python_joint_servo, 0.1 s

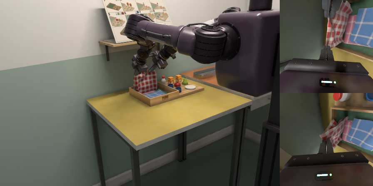R joints 101 9 -122 62 -29 -1 -125, 748 16 155, 61 33 -72, -76 -1 -65, 3. L joints 102 21 -119 70 -41 -10 50, 749 121 153, 65 -7 -76, -76 0 -65, 2. Torso joints 691. Base. Camera -456 785 539, 81 -46 -35, -51 -86 -6
right.servo_j([1.754, 0.161, -2.126, 1.084, -0.504, -0.009, -2.182])
right.gripper.move(0.003)
left.servo_j([1.781, 0.368, -2.085, 1.213, -0.714, -0.178, 0.873])
left.gripper.move(0.002)
torso.move(0.691)
base.move(0.000, 0.000, 0.000)

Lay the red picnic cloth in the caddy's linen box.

right.servo_j([1.765, 0.171, -2.113, 1.103, -0.543, 0.029, -2.161])
right.gripper.move(0.006)
left.servo_j([1.789, 0.364, -2.068, 1.212, -0.779, -0.131, 0.891])
left.gripper.move(0.000)
